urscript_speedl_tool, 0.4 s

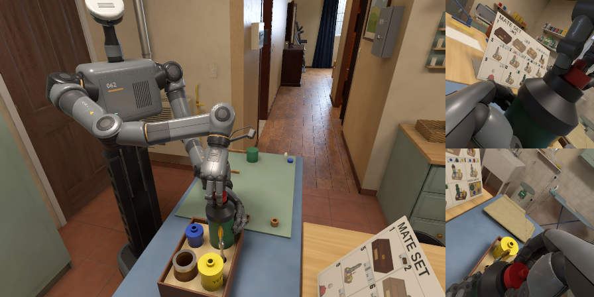R -25 432 552, -1 100 0, -28 0 -96, 38, tips 17 22 123, 26 76 124, 6 78 124, -13 42 57. L -23 548 557, -43 34 -83, -89 -1 46, 72, tips 16 -4 124, 28 -92 125, 6 -92 124, -14 -43 56. Base. Camera 663, -2 46 89, 100 4 0

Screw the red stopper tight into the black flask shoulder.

speedl(in_tool([-0.003, -0.005, 0.002, 0.00, 0.00, -1.49]), a=5) # right
rq_move(106) # right
set_thumb([-0.001, -0.038, -0.001]) # right
set_index([0.003, 0.016, 0.000]) # right
set_middle([0.000, 0.020, 0.000]) # right
set_ring([0.000, -0.001, 0.013]) # right
speedl(in_tool([0.000, 0.000, 0.000, 0.00, 0.00, 0.00]), a=5) # left
rq_move(104) # left
set_thumb([0.000, 0.000, 0.000]) # left
set_index([0.000, 0.000, 0.000]) # left
set_middle([0.000, -0.002, 0.000]) # left
set_ring([0.000, 0.000, 0.000]) # left
set_base([0.000, 0.000, 0.000])
